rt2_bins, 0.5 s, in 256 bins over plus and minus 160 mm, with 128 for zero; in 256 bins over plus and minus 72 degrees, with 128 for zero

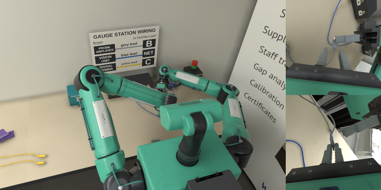R 515 -83 980, -75 37 -54, -41 38 83, 9. L 463 -86 1009, 56 -20 -80, 60 -58 56, 32. Base. Camera -353 315 1927, 70 -24 -67, -29 -96 3

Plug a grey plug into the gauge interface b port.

0 128 129 128 128 128 128 255 135 126 121 128 128 128 181 128 128 128
